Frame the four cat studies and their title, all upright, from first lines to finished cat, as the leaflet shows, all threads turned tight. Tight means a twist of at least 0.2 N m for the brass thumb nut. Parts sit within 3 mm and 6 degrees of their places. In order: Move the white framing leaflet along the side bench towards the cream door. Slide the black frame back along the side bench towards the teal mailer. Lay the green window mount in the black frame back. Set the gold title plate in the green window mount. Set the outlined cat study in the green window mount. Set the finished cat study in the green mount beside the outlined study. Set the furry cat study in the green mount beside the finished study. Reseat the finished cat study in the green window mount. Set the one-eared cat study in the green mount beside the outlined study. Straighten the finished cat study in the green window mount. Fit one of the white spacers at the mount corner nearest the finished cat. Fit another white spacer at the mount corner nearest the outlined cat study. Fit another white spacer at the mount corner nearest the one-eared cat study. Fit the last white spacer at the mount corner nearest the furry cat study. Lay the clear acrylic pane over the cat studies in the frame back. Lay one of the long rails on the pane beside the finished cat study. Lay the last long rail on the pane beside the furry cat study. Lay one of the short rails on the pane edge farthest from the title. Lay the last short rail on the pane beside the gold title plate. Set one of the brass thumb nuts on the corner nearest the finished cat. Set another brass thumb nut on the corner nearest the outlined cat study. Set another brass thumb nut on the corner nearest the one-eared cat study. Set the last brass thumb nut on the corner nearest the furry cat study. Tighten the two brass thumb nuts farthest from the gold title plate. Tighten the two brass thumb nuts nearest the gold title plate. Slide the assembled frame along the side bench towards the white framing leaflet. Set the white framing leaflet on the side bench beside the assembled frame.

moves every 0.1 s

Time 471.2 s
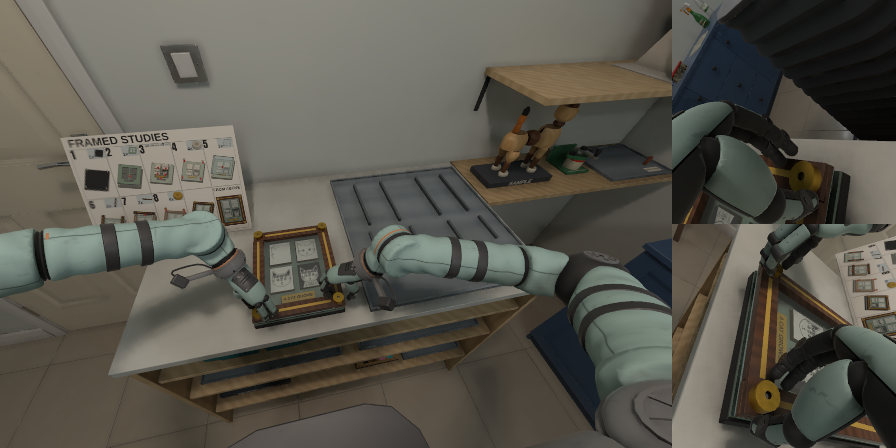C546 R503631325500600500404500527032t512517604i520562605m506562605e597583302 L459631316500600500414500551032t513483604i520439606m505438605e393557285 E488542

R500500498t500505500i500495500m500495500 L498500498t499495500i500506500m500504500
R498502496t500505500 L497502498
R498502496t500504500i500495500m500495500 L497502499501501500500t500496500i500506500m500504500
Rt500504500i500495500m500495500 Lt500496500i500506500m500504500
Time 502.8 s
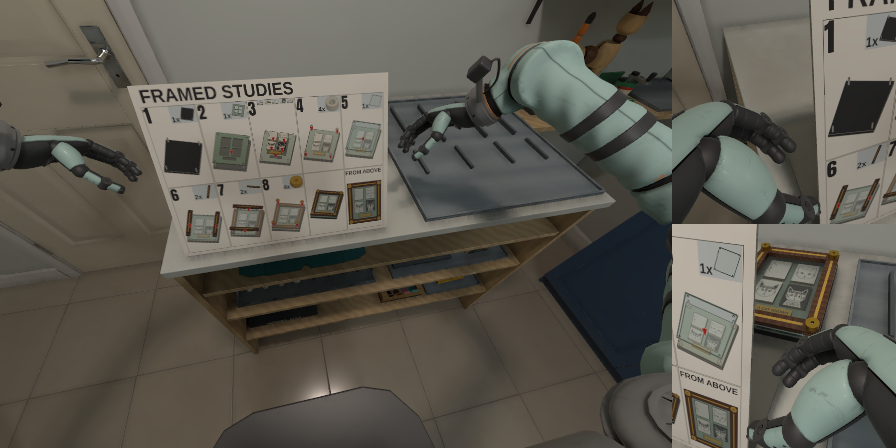C552 R539573353442573465483531594041t512513605i520566605m505566605e614555291 L417573329567573489519469407040t512487604i520435605m506434605e368545242 E488542

R504495481511487492500 L503495482506512512500
R504495482510488492500 L503495482506512511500
R504495483509489493500 L503495483506511510500
R503496488507492495500 L502496487504508508500
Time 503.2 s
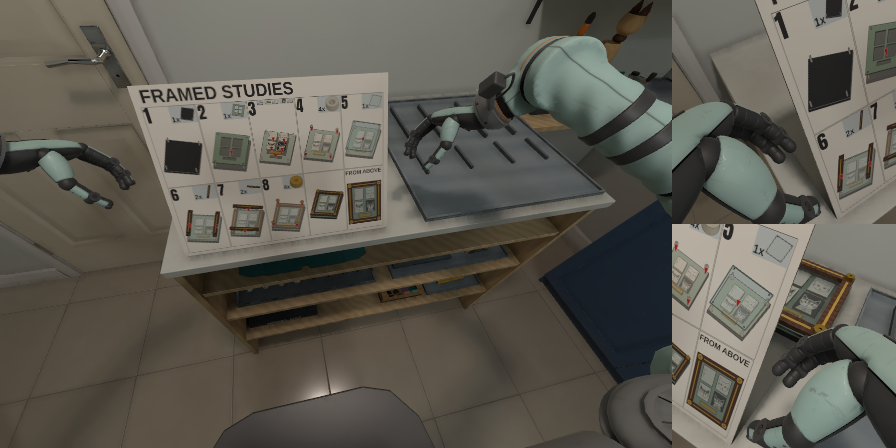C552 R541572346456584468470519593041t512513605i520566605m505566605e617552288 L418572322552584487507480402040t512487604i520435605m506434605e367542238 E488542

R502498494503496497500 L502497493502504504500
R501499498
L500499500
hold
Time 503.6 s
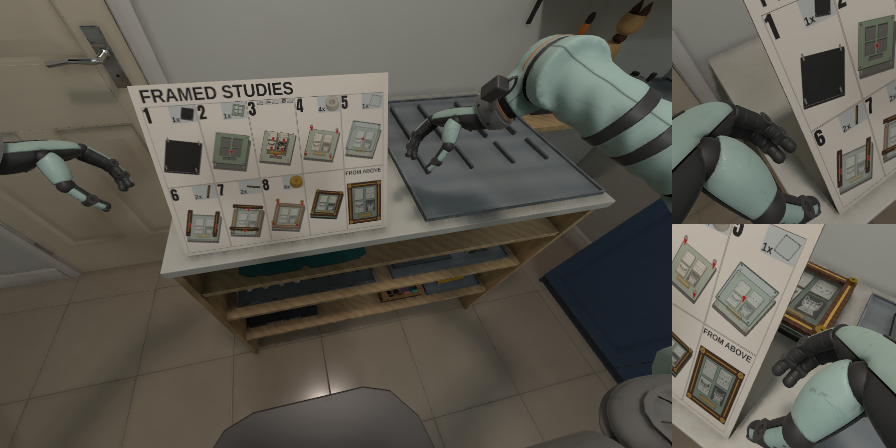C552 R541572345458585468468519593041t512513605i520566605m505566605e618551287 L418572321550585487506481402040t512487604i520435605m506434605e367541237 E488542

hold
hold
hold
hold
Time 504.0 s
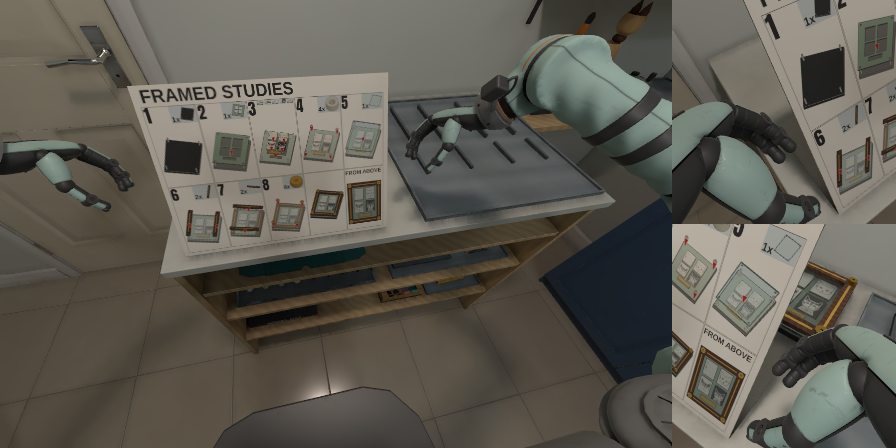C552 R541572345458585468468519593041t512513605i520566605m505566605e618551287 L418572321551585486506481402040t512487604i520435605m506434605e367541237 E488542

L500499499
hold
hold
hold
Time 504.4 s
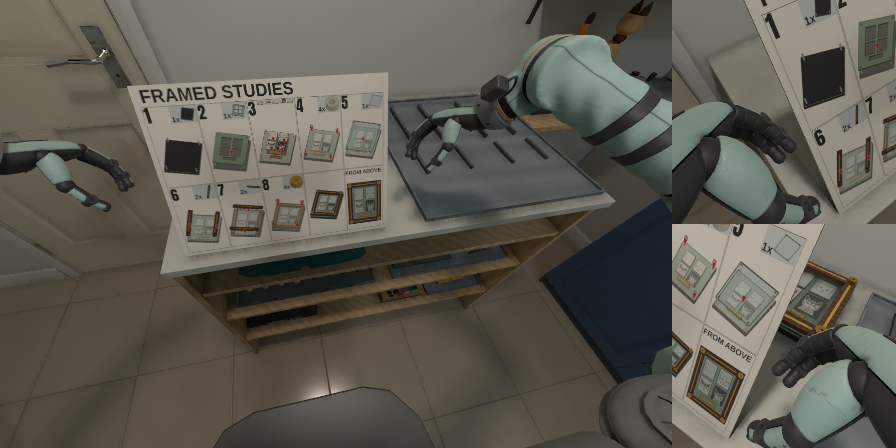C552 R541572345458585468468519593041t512513605i520566605m505566605e618551287 L418572321551585486506481402040t512487604i520435605m506434605e367541237 E488542

done
